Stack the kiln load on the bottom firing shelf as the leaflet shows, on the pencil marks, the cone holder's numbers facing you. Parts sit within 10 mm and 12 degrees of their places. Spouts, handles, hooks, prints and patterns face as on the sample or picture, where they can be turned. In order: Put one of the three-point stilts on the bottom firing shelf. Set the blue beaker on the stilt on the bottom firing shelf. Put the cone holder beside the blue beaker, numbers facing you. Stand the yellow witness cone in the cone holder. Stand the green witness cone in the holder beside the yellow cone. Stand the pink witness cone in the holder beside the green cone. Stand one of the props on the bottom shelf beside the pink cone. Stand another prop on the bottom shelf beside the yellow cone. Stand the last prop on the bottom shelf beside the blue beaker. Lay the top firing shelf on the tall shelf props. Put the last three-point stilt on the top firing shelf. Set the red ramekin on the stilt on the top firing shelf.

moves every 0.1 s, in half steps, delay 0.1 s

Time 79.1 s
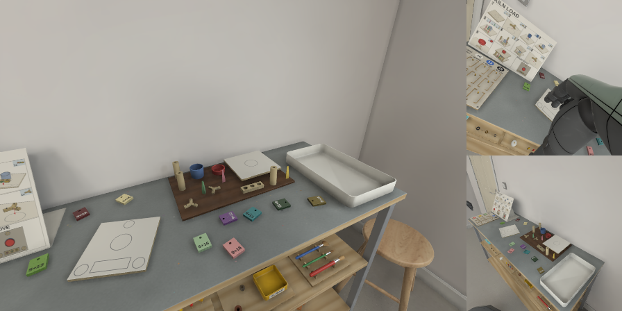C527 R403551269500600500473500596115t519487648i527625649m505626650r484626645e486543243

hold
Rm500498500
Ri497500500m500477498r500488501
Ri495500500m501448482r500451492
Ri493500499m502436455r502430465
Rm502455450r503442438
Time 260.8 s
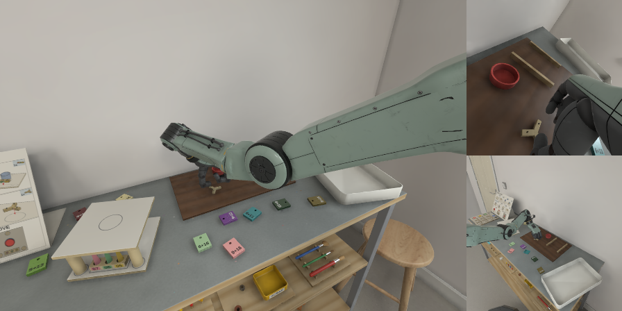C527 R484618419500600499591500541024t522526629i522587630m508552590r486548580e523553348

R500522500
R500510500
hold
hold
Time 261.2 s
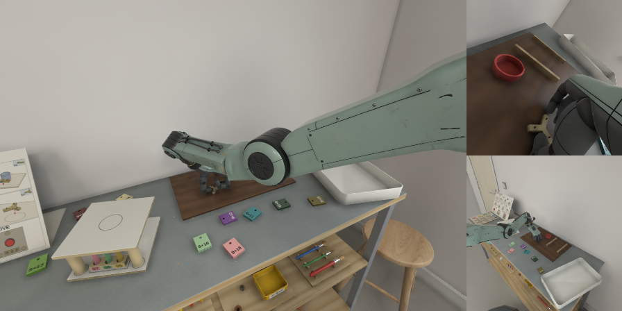C527 R484624419500600499591500541024t522526629i522587630m508552590r486548580e523551348

Rt500504500i500497501
Rt500505500i500495501
hold
Ri501495500
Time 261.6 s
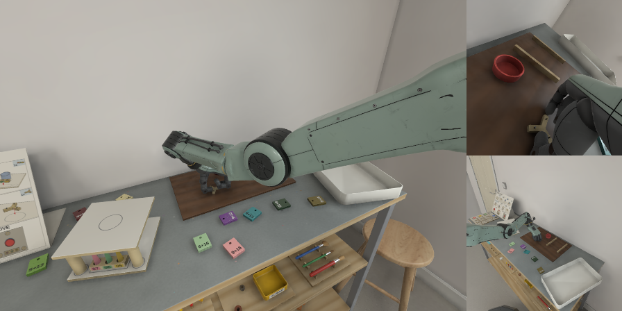C527 R484624419500600500591500541019t522530629i522584631m508552590r486548580e523551348

Ri501495500
Rt501501500i501495500
Rt501498499i500499499
Rt501501499i500498499m500500497r500500497
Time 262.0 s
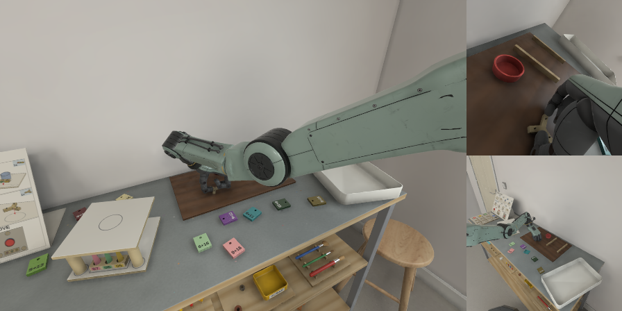C527 R484624419500600500591500541016t522530629i523580631m508552590r486548580e523551348

Rt500502499m500499496r500500496
Rt500504499i500497499
Ri501496499m500500496r500500496
Rm500500496
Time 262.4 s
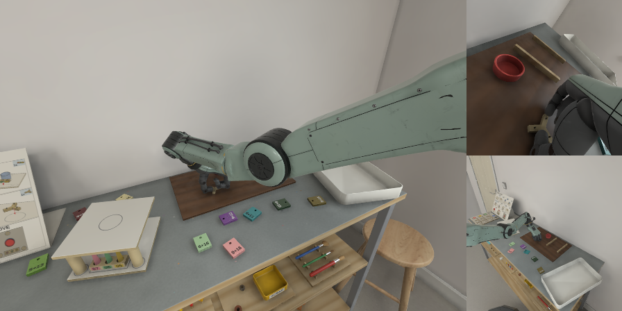C527 R484624418500600500591500541016t523531629i523580630m508551586r487548576e523551348

Rm501500496r500500497
R498486499500498500500m501500496r500501497
R495462497501494498500
R482446484501484498500i500496499m500501497r500501497
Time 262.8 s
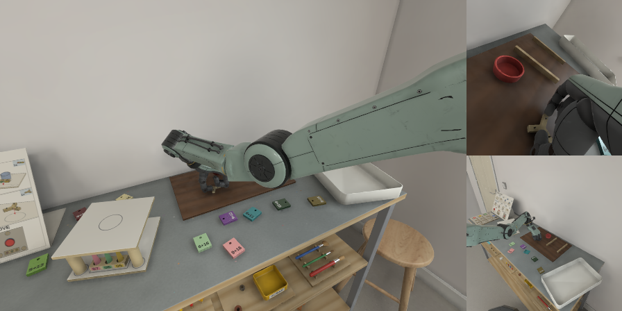C527 R483621418500600500591500542015t523531629i524580630m509552581r486549572e523552348

R459442464500474500500
R442446450500466500500m500501498r500501498
R433456442500464500500
R431464438500464500500
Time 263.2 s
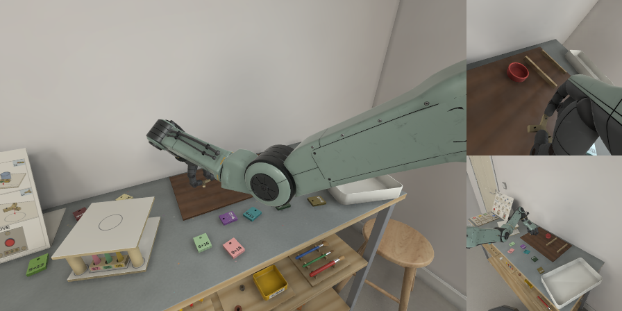C527 R474609410500600500580500560016t523531629i523580630m509553578r486550569e523558341

R428466439500464500500
R429466440500464500500
R429468440500466500500
R429468440500466500500
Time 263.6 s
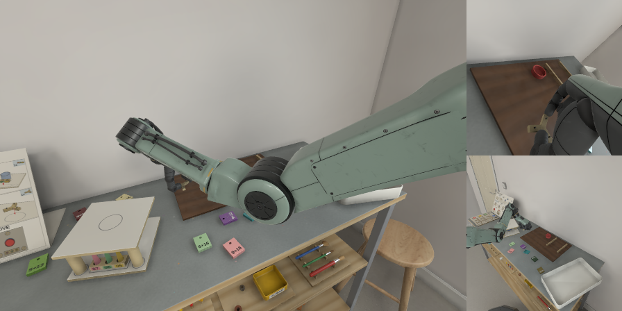C527 R458602397500600500561499580016t523531629i523580630m509553578r486550569e519559332

R429466440499464502500
R429466440499464502500
R429468440500464500500
R429468440500464500500
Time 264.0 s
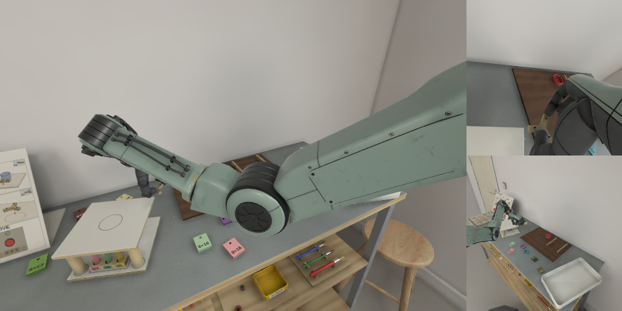C527 R442594383501600500537499593016t523531629i523580630m509553578r486550569e514558324

R431468441499466502500
R429470440499466502500
R429476440499464502500
R435496446499466502500
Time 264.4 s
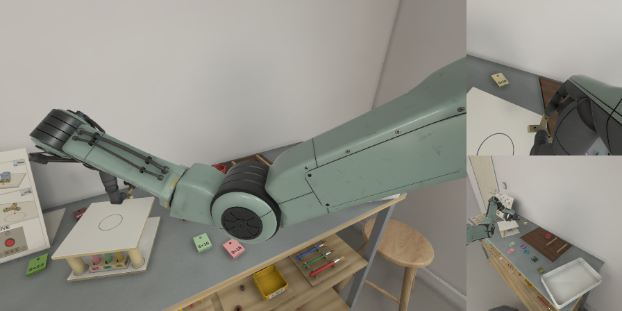C527 R426588369501600500510500599016t523531629i523580630m509553578r486550569e508553317

R452528459499470502500
R473546475499478502500
R489546491499490502500
R500532500
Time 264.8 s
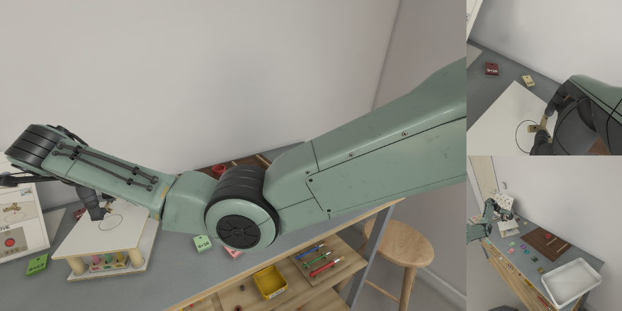C527 R417594361501600500490500600016t523531629i523580630m509553578r486550569e506552313

R502514501
hold
hold
R502516501
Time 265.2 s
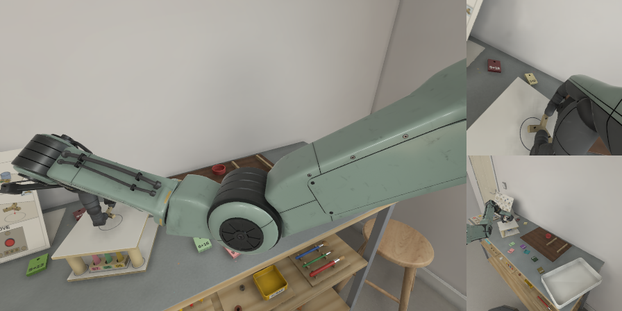C527 R417596361500600500490500600016t523531629i523580630m509553578r486550569e507554313

R502532501
R502530501
R500518500
R500510500
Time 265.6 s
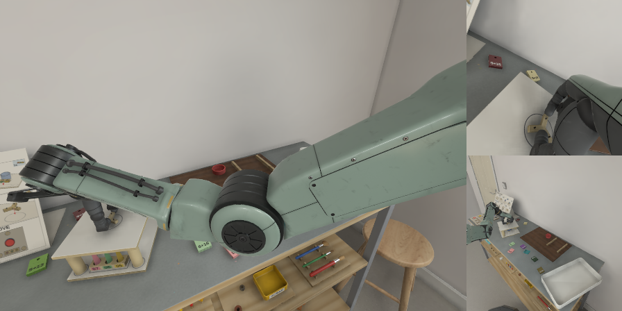C527 R417602362500600500490500600016t523531629i523580630m509553578r486550569e508555313

R500502500502498501500
hold
R502500501500500500500
hold
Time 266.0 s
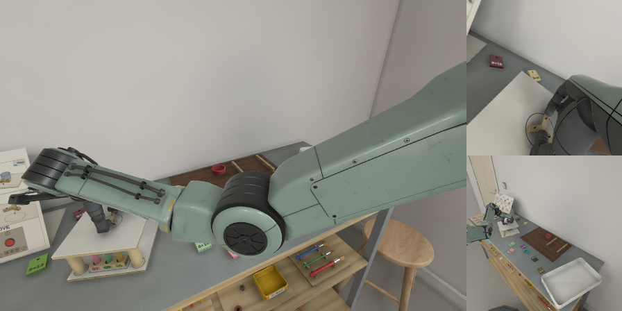C527 R417603362500600500490500599016t523531629i523580630m509553578r486550569e508555313

hold
hold
Rt499503499r500501500
hold
hold
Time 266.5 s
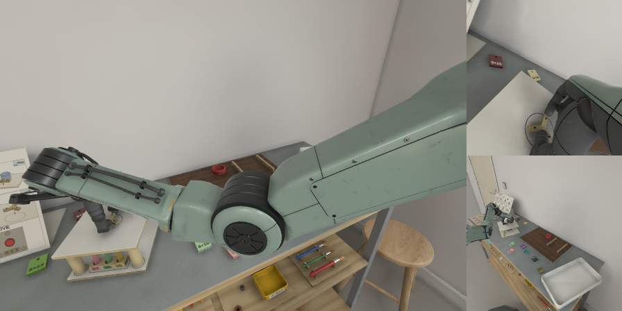C527 R417603362500600500490500599016t522531629i523580630m509553578r486551569e508555313

Rt500501499i501498499
Rt501500500i500499500r500499500
Ri500501500
Rt500499500
